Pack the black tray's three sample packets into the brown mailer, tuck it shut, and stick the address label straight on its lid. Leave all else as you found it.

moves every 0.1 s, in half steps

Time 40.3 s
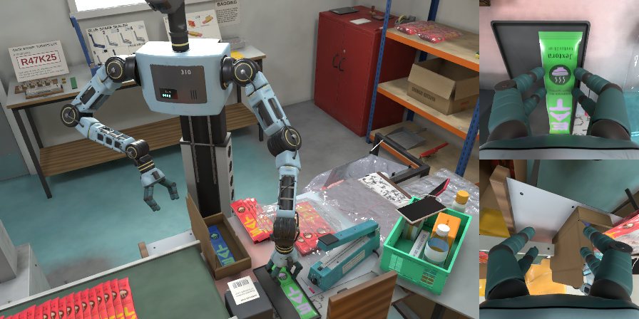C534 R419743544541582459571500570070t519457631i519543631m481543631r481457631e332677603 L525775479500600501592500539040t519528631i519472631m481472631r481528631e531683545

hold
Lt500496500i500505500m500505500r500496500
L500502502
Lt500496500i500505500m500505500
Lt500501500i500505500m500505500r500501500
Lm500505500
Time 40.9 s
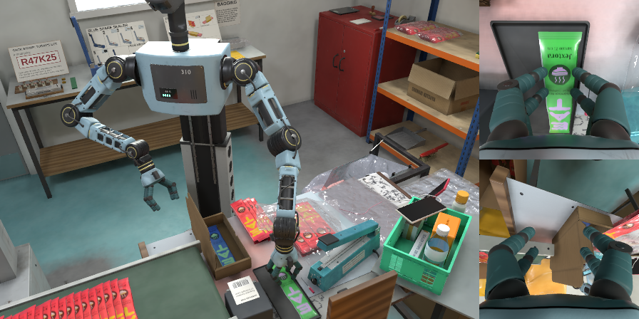C534 R418743544541582459571500570070t519457631i519543631m481543631r481457631e332677603 L525775479500600500592500539034t519526631i519476631m481476631r481527631e531683545

Lt500497499i500505499m500505499r500495499
Lt500492499i500509498m500508498r500489498
Lt500489498i500513496m500512496r500485497
L500496502t500490498
L500484502
L498464506
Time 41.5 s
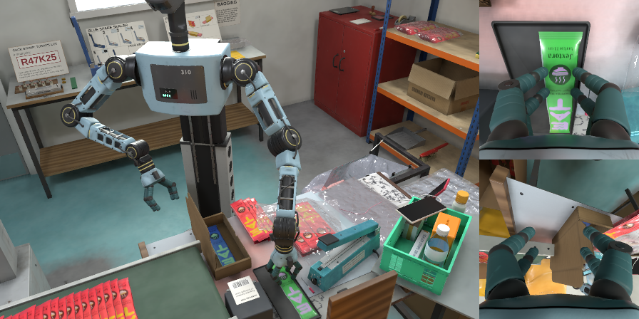C534 R419743543541582459571500570070t519457631i519543631m481543631r481457631e332677603 L525775479500600501592500539034t519527631i519477631m481477631r481527631e531683545

L497440512
L493422518
L491412524
L491416524
L491428520
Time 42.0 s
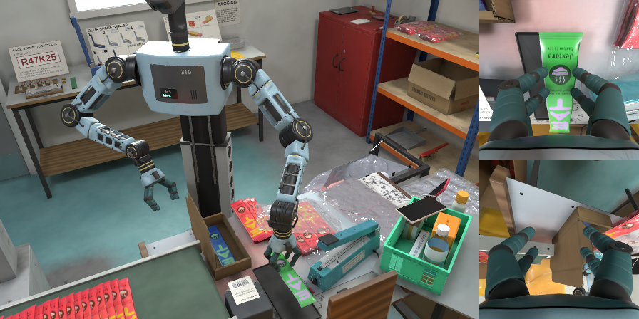C534 R419743544541582459571500570070t519457631i519543631m481543631r481457631e332677603 L523760482500600500592500539034t519527631i519477631m481477631r481527631e542679552

L495450514
L498470508
hold
hold
hold
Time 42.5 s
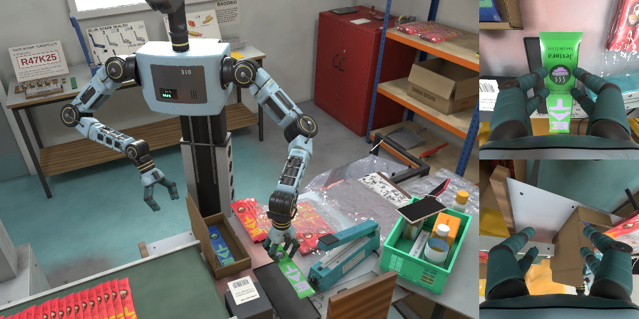C534 R419743543541582459571500570070t519457631i519543631m481543631r481457631e332677603 L523754484500600501592500539034t519527631i519477631m481477631r481527631e545676553

hold
L463498530
L425500558
L396500581
L388500589
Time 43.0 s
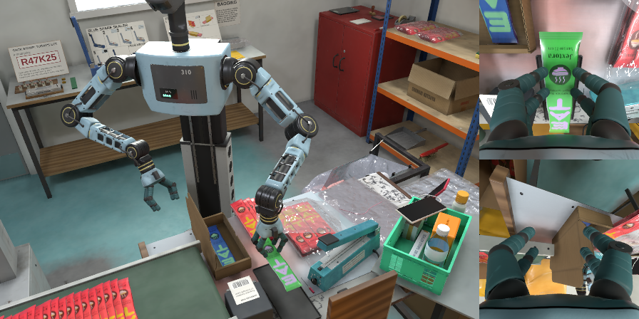C534 R419743544541582459571500570070t519457631i519543631m481543631r481457631e332677603 L511754492500600500592500539034t519527631i519477631m481477631r481527631e546677556

L384498591
L386498591
L386500591
L386500591
L386500591
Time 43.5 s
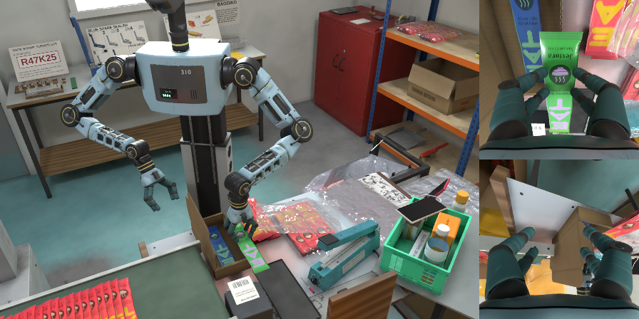C534 R419743543541582459571500570070t519457631i519543631m481543631r481457631e332677603 L487754511500600500592500539034t519527631i519477631m481477631r481527631e543683561

L386500589500502500500
L386504589
L392514583
L417542564500500502500
L448572544
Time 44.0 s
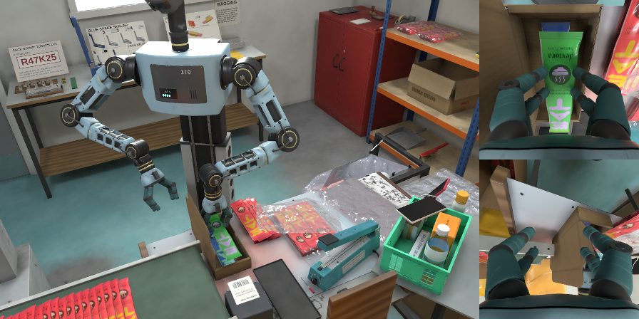C534 R418743544541582459571500570070t519457631i519543631m481543631r481457631e332677603 L466758527500600500592500538034t519527631i519477631m481477631r481527631e532692565

L475586523
L491580512
L500560504
L502538502
L502520502
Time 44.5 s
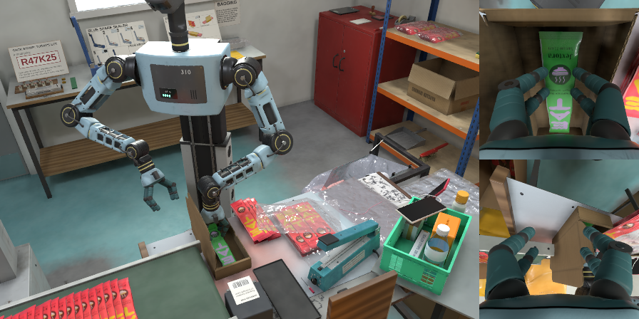C534 R418743544541582459571500570070t519457631i519543631m481543631r481457631e332677603 L464772529500600501592500538034t519527631i519477631m481477631r481527631e527695566

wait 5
L502500500
hold
hold
Lt500491498i500512497m500511497r500487497
Lt500495499i500505498m500505498r500493498
Lt500499500i500498500m500498500r500499500
Lt500502500i500496500m500496500r500502500
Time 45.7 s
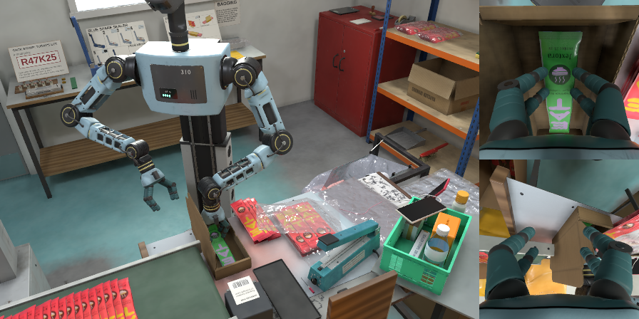C534 R418743544541582459571500570070t519457631i519543631m481543631r481457631e332677603 L464773529500600500592500538034t519526631i519476631m481476631r481526631e526695567

Li500495500m500495500
Li500496500m500496500
Li500498500m500498500r500501500
hold
L502486500
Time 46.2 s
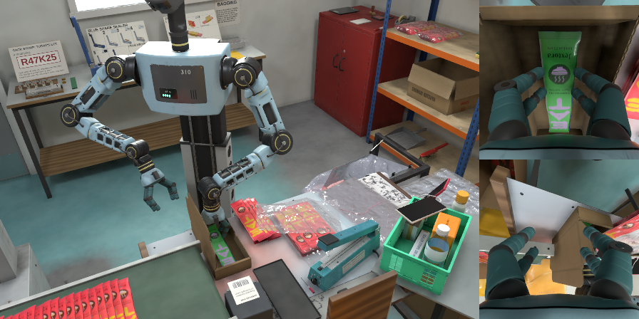C534 R418743544541582459571500570070t519457631i519543631m481543631r481457631e332677603 L464772529500600500592500538040t519528631i519472631m481472631r481528631e527695567

L502466500
L506440500
L514418501
L528406499
L544404496
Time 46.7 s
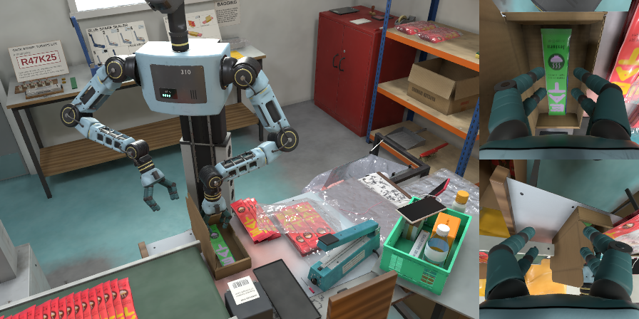C534 R418743544541582459571500570070t519457631i519543631m481543631r481457631e332677603 L467758528499600500592501538040t519528631i519472631m481472631r481528631e532692566

L546422496
L532452500
L516478501
hold
hold
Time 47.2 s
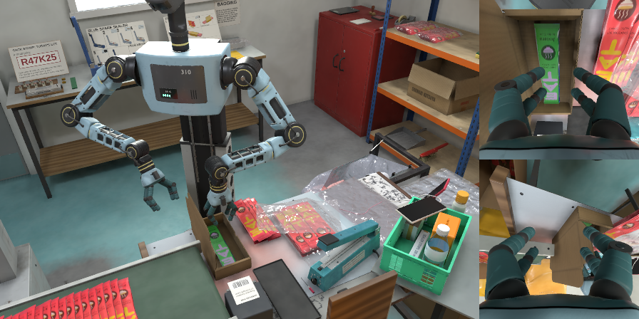C534 R418743544541582459571500570070t519457631i519543631m481543631r481457631e332677603 L472750528499600500592500538040t519528631i519472631m481472631r481528631e538688566

hold
L508466498500484500500t500506500i500494500m500494500r500506500
L516432495500468500500t500518500i500482500m500482500r500518500
L522406491500456500500t500529500i500471500m500471500r500529500
L523400487500452500500t500528500i500470500m500471500r500530500
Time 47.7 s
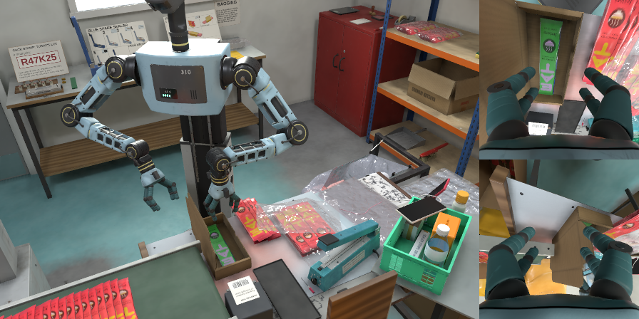C534 R418743544541582459571500570070t519457631i519543631m481543631r481457631e332677603 L474739527499600500584501553082t519550632i519452632m481452632r481547632e540687566

L517408481502448502500
L509422470504444506500m500489499
L502440462506442508500e485506485
L496452456505442512500e491496474
L492458452505440514500e500486464
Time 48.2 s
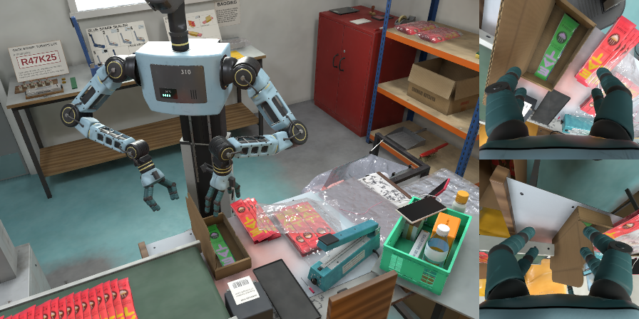C534 R418743544541582459571500570070t519457631i519543631m481543631r481457631e332677603 L475725519493600502557502582110t519563631i519436631m481437631r481563631e539687564

L488462449505440516500e498488466
L487464447505440516500e487498473
L485468447505442516500e487498475
L483472447503442516500e487496473
L478476449503444514500e483500477
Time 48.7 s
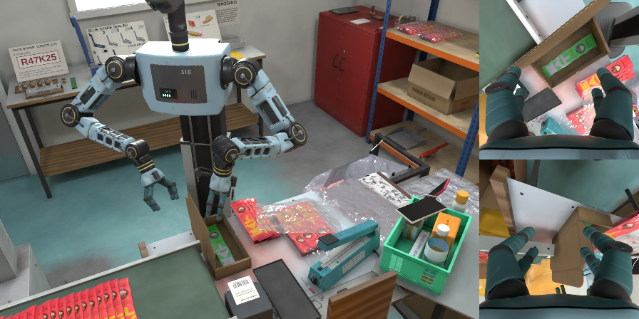C534 R418743544541582459571500570070t519457631i519543631m481543631r481457631e332677603 L472718508481598500516503599110t519563631i519436631m481437631r481563631e537686557

L472482449502454510500
L468486450500468506500
L462494452500478502500
L458500454498482502500
L456504454498484500500
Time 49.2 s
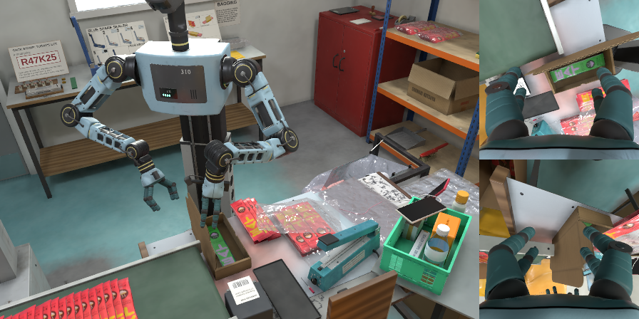C534 R418743544541582459571500570070t519457631i519543631m481543631r481457631e332677603 L464717497478598497494502600110t519563631i519436631m481437631r481563631e529687551

L458506456498484500500
L464504464498486500500
L471504473498490500500
L483502485498494500500
L492500494
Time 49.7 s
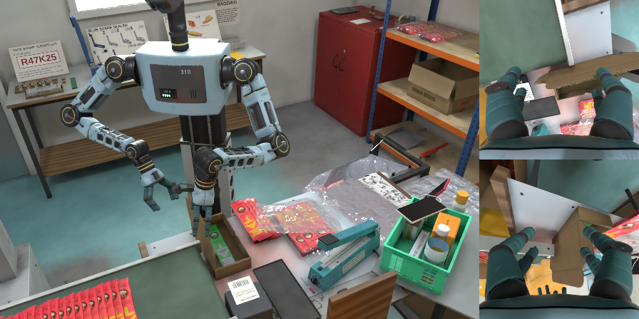C534 R418743544541582459571500570070t519457631i519543631m481543631r481457631e332677603 L458718490479598495486502599110t519563631i519436631m481437631r481563631e521687545

hold
hold
hold
R506502500 L502526502
R510504498 L502556502
R514506499 L502580502
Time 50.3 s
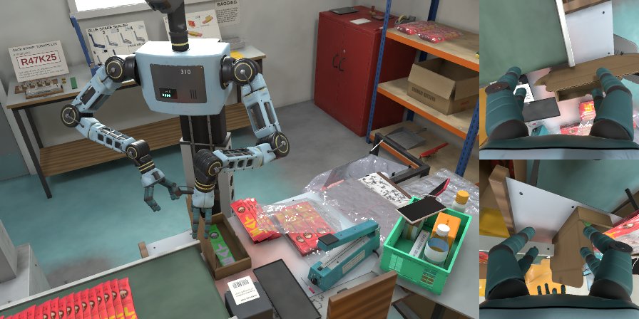C534 R419743543541582459571500570070t519457631i519543631m481543631r481457631e333678603 L458721490479598495486503599110t519563631i519436631m481437631r481563631e521688546

R514508497 L502592502500498502500
R514508497 L502590502500494502500
R514508497 L502586502498490500500
R514508499 L502572502498486500500
R516508499 L502560502498486500500
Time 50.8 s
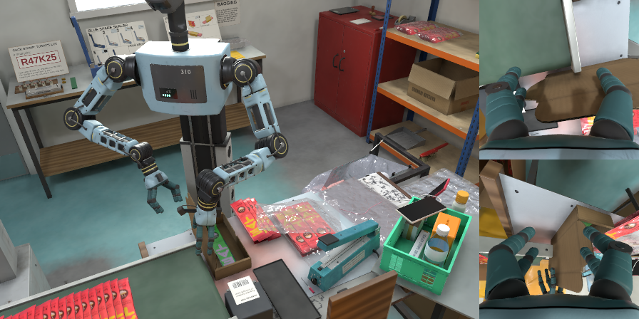C534 R422745542541582459571500570070t519457631i519543631m481543631r481457631e335680601 L458740490479598494481502598110t519563631i519436631m481437631r481563631e520691551

R514508499 L502542502
R516506499 L502528502498492500500
R520504505 L502514500500490498500
R525502511 L504510500500486496500
R529500515500504502500 L506508502502482492500r500499500
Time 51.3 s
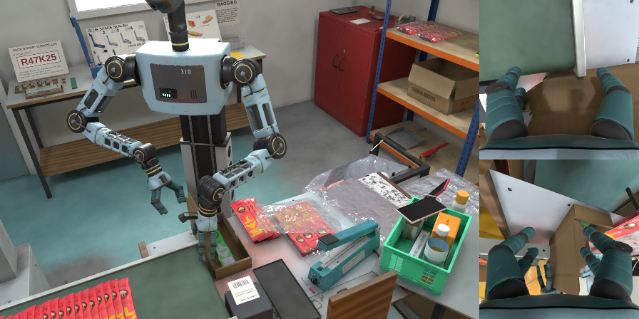C534 R426746543541582459571500570070t519457631i519543631m481543631r481457631e338683601 L458745490481598492474503597110t519563631i519436631m481436630r481564631e519692552

R529500515500508502500 L508508502502480490500m500502501
R531500514500514500500 L508508502502480490500
R531500512500518500500 L506506502502480490500
R532500508500522500500m500505500 L506506502502480490500m500502501
R532498502500524500500m500506500 L506506502504480490500r500498501
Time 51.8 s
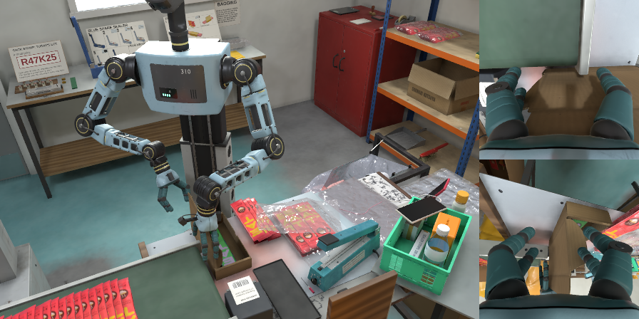C534 R431747545536582456577500563070t519457631i519543631m481539631r481457631e344688603 L460745490488599493464503593110t519563631i519436631m481436631r481564631e517692551

R530498497500524500500m500507500 L506506502504480490500m500502501
R528498493500522500500m500508500 L506506504502480490500
R524498493500520500500 L506506504502482490500
R520498491500518500500m500508500 L506506504502484490500m500503501
R514498491m500507499 L506506504502486492500
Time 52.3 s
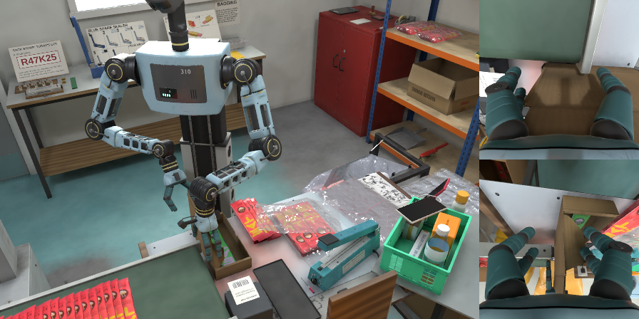C534 R436746544529582451586500551070t519457631i519543631m481544631r481457631e352694605 L461745490495600495455502590110t519563631i519436631m481436631r481563631e514692550

R510498492m500505499 L504506504500488494500r500498500
R506500494m500503499
Rm500502500 Lm500503501
Rm500501500 L502504502500496498500
hold
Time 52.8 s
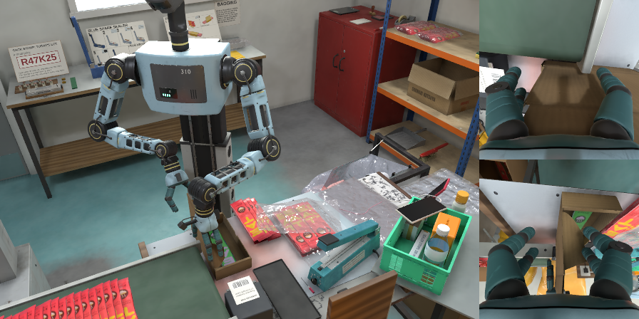C534 R437746543528582450587500549070t519457631i519543631m481546631r481457631e354694604 L462745490497600496452502588110t519563631i519436631m481436631r481562631e513692550

R500500500500502500500m500499500 Lm500504501
Lr500500501
hold
Rm500499501
Rm500498501
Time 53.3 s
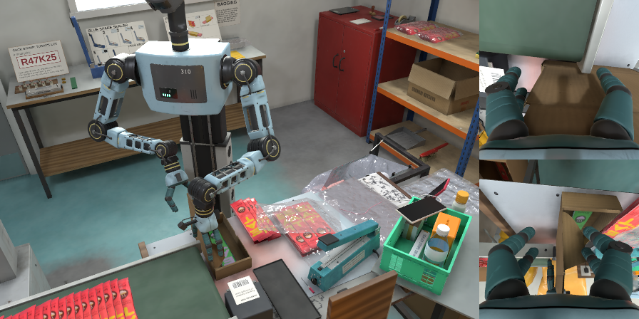C534 R437746543528582450588500548070t519457631i519543631m481545631r481457631e354694605 L462745490498600496452502588110t519563631i519436631m481438631r481563632e513692550

hold
Rm500497500
Lt500495500i500504500m500501500r500497500
Rm500497500 L502504504500494498500t500488500i500511500m500499500r500490500
L502504504500490498500i500511500
R502500500m500497500 L504504504498490500500t500489499i500511499r500490499
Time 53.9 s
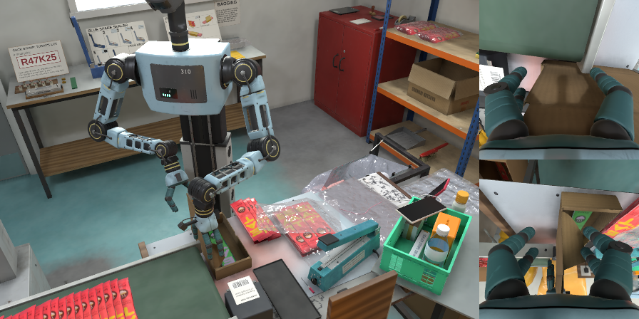C534 R437746543528582450587500548070t519457631i519543631m481544631r481457631e354694605 L462745490498600496450502586089t519552631i519446632m481435631r481554632e513692550

R504500502 L504504504498492502500t500489499i500510499r500491499
L506504504498496504500t500495500i500511500r500490500
R506502502 L506504504498496504500t500495501i500505500r500496500
R506502502 L508504506496498506500t500497500i500505500r500495500
R508504502 L510504506496498508500r500496500
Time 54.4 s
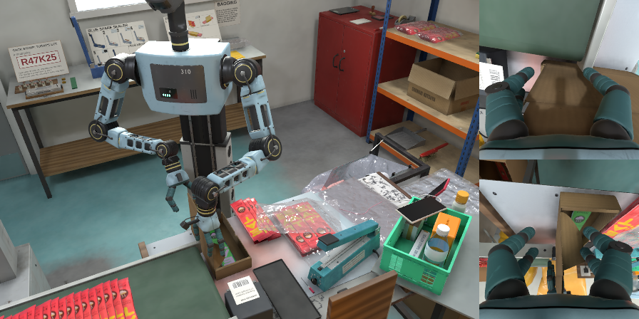C534 R438747543528582450588500548070t519457631i519543631m481543631r481457631e355695605 L463745491495600495448502585069t519542631i519457631m481435631r481545631e515693552

R510504504 L514506509494500510500t500499500
R512506505500500500500m500498501 L516506509493502512500t500493500i500511500m500514504r500490500
R514508507 L518508511493504514500t500481498i500529495m500535505r500472496
R516510507 L519508511493506516500t500470493i500545486m500555500r500455487
R516512507 L521510513491506518500t500507500i500491500m500505499r500507500
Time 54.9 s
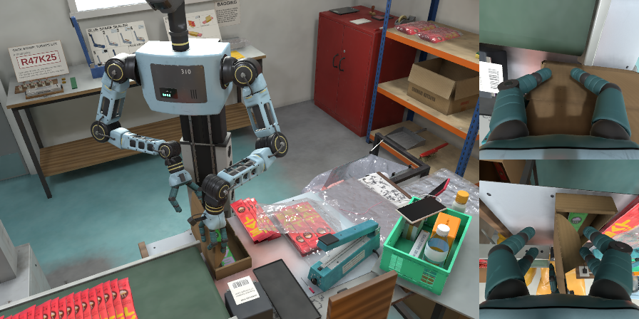C534 R441748544528582450587500549070t519457631i519543631m481542631r481457631e357696605 L466746492485598491450501587015t519519628i519488626m481463636r481513627e521694557

R518512509 L523510513489506521500i500477503m500504494
R518514509 L525512515487506523500m500495493
R518516509 L529512515487506527500m500503494
R519518511500502500500m500500499 L531514518485506529500
R519522511500506500500 L533516518482506531500m500504498
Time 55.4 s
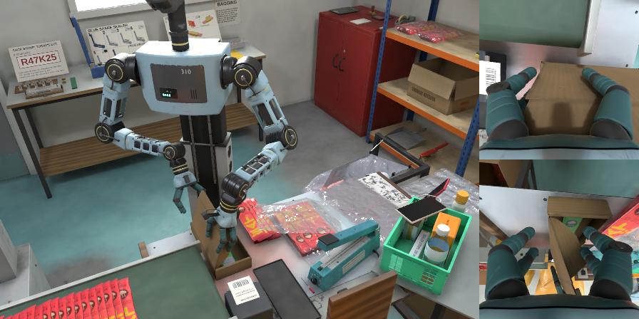C534 R444752546528582450588500548070t519457631i519543631m481543631r481457631e360697606 L471747495467593484454499589066t519541631i519459631m481456628r481541631e530693566

R521524513500508500500 L535518518480506535500m500505500e557482563
R521526515500510500500m500499500 L537520520478506537500
R519528515498510500500 L535524518478504539500m500505501
R517530515500510500500 L533526518478502543500m500506502
R517534513500510500500 L531530516478500545500t500501500
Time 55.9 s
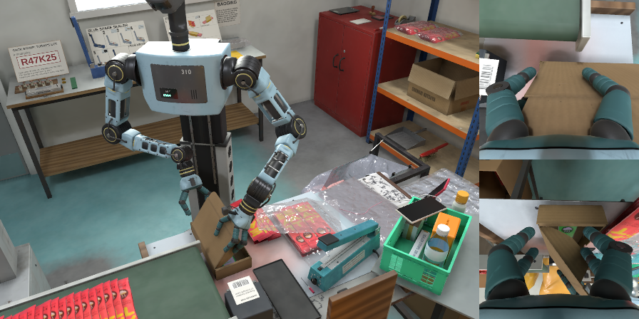C534 R448757549524582448591500542070t519457631i519543631m481544631r481457631e366699608 L477751498442577474458499591066t519541631i519459631m481457629r481541631e540689578

R515534513500510500500 L529532513478498545500m500506502
R514534511m500498501 L527534511480498543500m500505502
R510534508500506500500 L524532509480498539500m500505502
R508530506 L518530509482498535500
R504524504 L512524507485498529500
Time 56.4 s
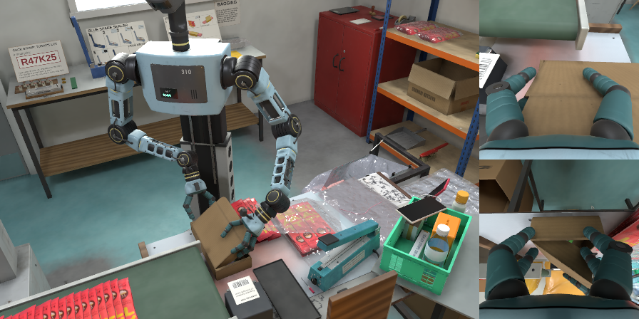C534 R451765551522582447592500538070t519457631i519543631m481543632r481457631e371701610 L482757499424554464457499590067t519542631i519459631m481459632r481541631e537692585

R502516502m500498500 L506516504t500500501
L502508502496500510500
L500502502
Lt500499500
Lt500501500i500501500m500503500r500499500
Lt500497500i500507500m500506500r500493500
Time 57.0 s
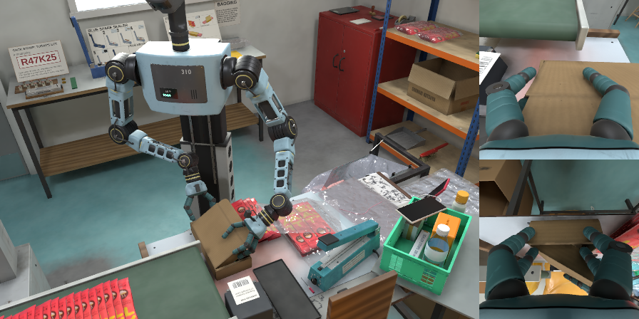C534 R451766551522582447592500538070t519457631i519543631m481542631r481457631e372701610 L483759500421548462457499590067t519542632i519459631m481459632r481541631e533694586

Lt500493499i500513499m500512499r500488499
Rm500500499 Lt500491499i500514499m500514498r500487499
Lt500493499m500512498
Lt500494500m500510499
Lt500498500i500502500m500506499r500499500
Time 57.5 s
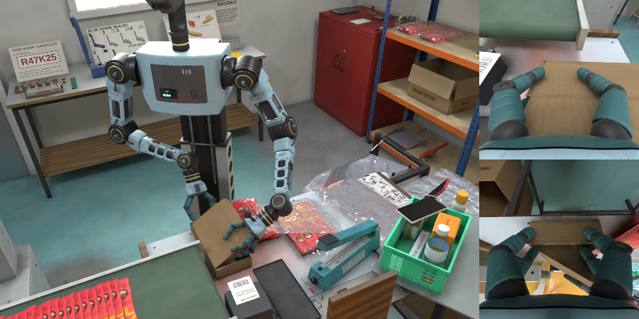C534 R451766551522582447592500538070t519457631i519543631m481543631r481457631e372701610 L483759499421548463457499590045t519533631i519472630m481466631r481528630e533694586

Li500499500m500504500r500502500
Lt500502500i500498500m500502500r500503500
R496488504504498496500m500500501 L500500500i500497500r500504500
R490474508512494491500 L502500494m500502500
R482458503525488481500 L502500492i500498501m500502500
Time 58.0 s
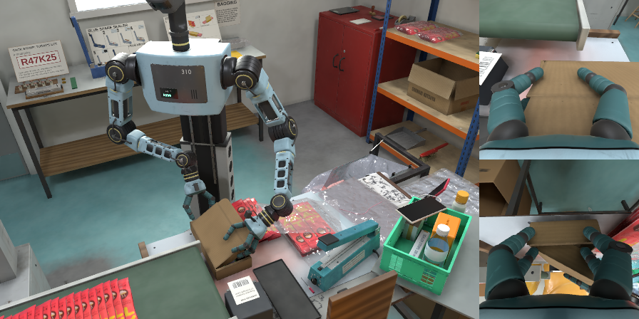C534 R451764551525584451592496540070t519457631i519543631m481543631r481457631e370700609 L483759499421548463457499590049t519534631i519470630m481465631r481531630e533694585

R478446495537482472500 Lt500501501i500498501
R481450477546476466500 Lm500502500r500501501
R486462457548474460500 Lt500501500
R491480437550472456500 Lm500502500
R496494420550474454500 Lr500501500
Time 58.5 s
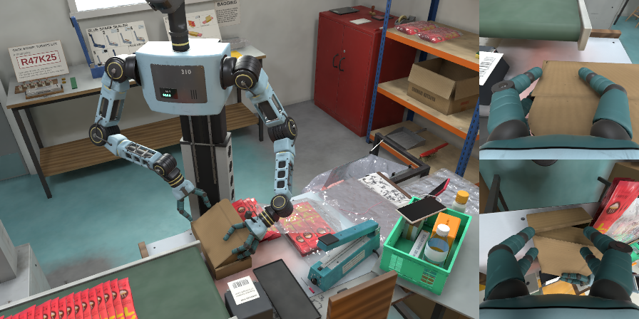C534 R448757545551585485579461547070t519457631i519543631m481543631r481457631e357695596 L483759498421548462457499590052t519536631i519468631m481464631r481532631e533694585

R498502410548474454500
R501504404548476454500
R510508414536482468500
R523516431519492485500
R528522453504498504500 L498494500498500502500
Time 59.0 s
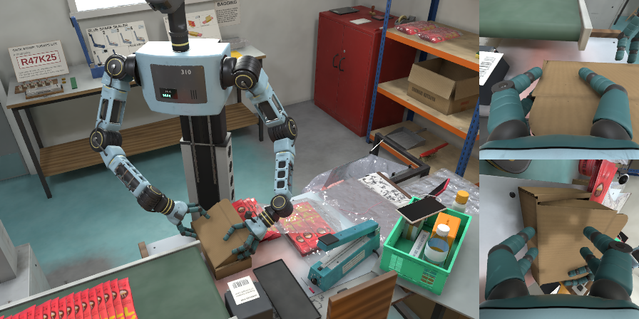C534 R451760529569571514561433543070t519457631i519543631m481543631r481457631e365692576 L483759498421548462457499590052t519536631i519468631m481464631r481533631e533694585

R527524471495502512500 L496488498496500500500
R519518485493502512500 L496486498494500500500
hold
R502504500498502504500
Ri500498500 L498498500
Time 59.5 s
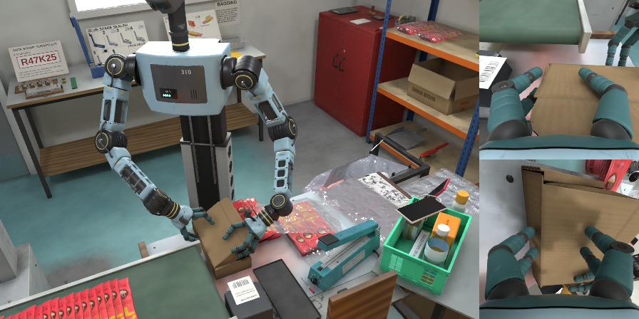C534 R453762526565575512565438544072t519457631i519545631m481543631r481457631e371691572 L483757498421548461457501590052t519536631i519468631m481465631r481533631e533694586

Ri500497500
hold
Ri500496501
R500502502
Ri500495501
hold
Ri500494500
hold
Ri500493500 L498498502
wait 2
R500502504498502504500 L504494494502502498500t500497500i500504499m500506499r500496499
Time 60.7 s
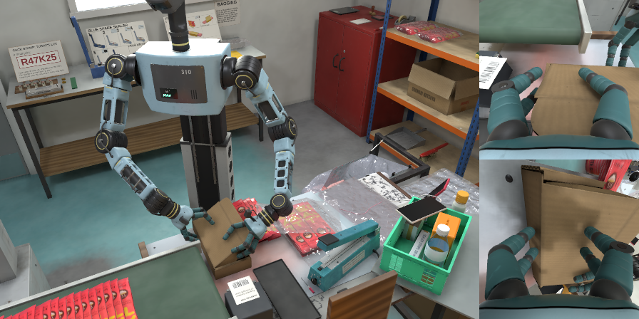C534 R454762526565575512565438543071t519457631i519544631m481543631r481457631e371691572 L483757497421547461457502590052t519536631i519468631m481465631r481533631e533694585

Ri500493501 L515490489502504496500t500486498i500520495m500522495r500479495
L527482487502506494500t500474493i500537486m500539486r500463486
L540474492502506494500t500469488i500543476m500545476r500456477
R502502502498500502500i500496500 L556462507t500479491i500530482m500533481r500470482
Ri500502500 L571452521t500483494i500519490m500526485r500476487
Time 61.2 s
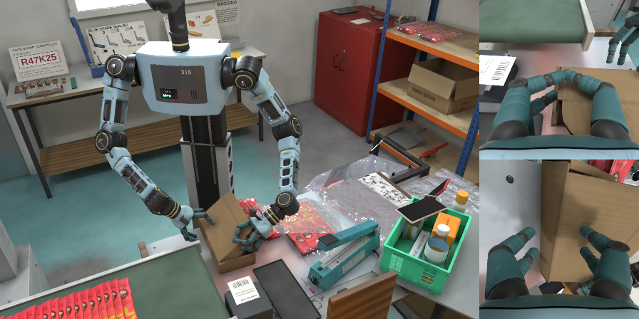C534 R454763526563577511566439543065t519457631i519538632m481543631r481457631e371691572 L489753496421551464460501591000t519511624i519502619m481492624r481505623e538691584

R500498502i500504500 L582446534t500482492i500518490m500529481r500473483
L584444538498504498500i500519490
Ri500503500 L574448540484516491500t500482491i500519487m500530479r500472481
L560456541471530481500t500482490i500519486r500472480
L532470548459542472500i500519486e531466527
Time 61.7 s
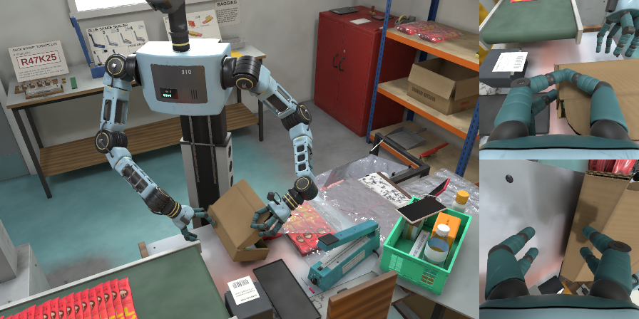C534 R454763526563577510567440544069t519457631i519542632m481543631r481457631e371691572 L505743503422553467466510594000t519510626i519502621m481492626r481505625e547683592

L503484554453550468500m500530478r500472479
R498498502500500498500 L483494561452554466500
R496498502502498496500 L473500565450554466500
R496498502502498494500 L471500567450554464500r500471478
R498498502502498494500 L469502567448554463500
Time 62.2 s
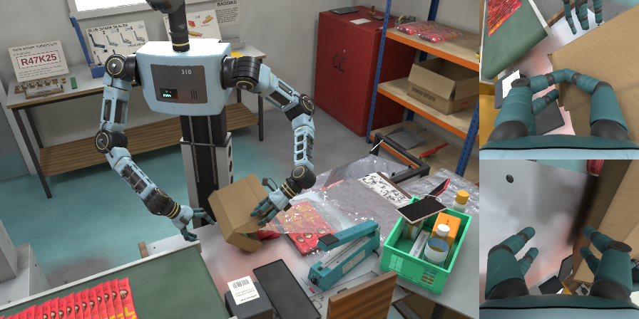C534 R454763526564576511565438544069t519457631i519542632m481543631r481457631e371691572 L503741515425561476507544589000t519510626i519502622m481495626r481507628e550678599

L469504565446554463500r500469476
L469506567446554463500r500468474
L469506569446554461500i500521485
L469506571446554461500
L467508566450552464500t499485491i500523484m500525481
